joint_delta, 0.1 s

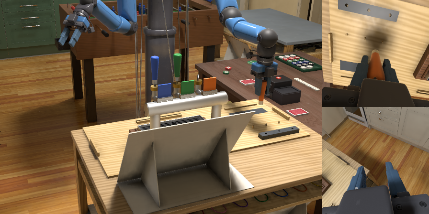R joints 44 -12 139 7 -78 -7, 392 -477 343, 63 -44 -64, -58 -82 0, 42. L joints 8 35 60 0 -94 5, 632 298 172, 0 0 -100, 23 -97 0, 29. Torso joints 840. Base. Camera 2181 -390 838, -90 16 -41, 17 99 1

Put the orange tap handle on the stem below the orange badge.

L463505549502444687471 B500500500
